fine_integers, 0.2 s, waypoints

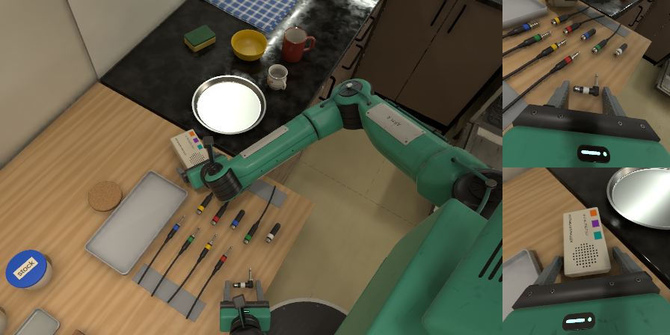R 667 -150 19, 70 -24 -67, -33 -95 0, 100. L 342 28 15, 53 -61 -59, -75 -66 0, 65. Camera 244 223 999, 26 -41 -87, -77 -64 7
66720,-15002,1913,27172,-4535,12003,10000,34190,2807,1518,22837,-10336,11634,6505

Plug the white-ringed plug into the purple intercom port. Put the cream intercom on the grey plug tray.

66720,-15107,1911,27171,-4539,11995,6000,34181,2804,1553,22835,-10333,11634,2504
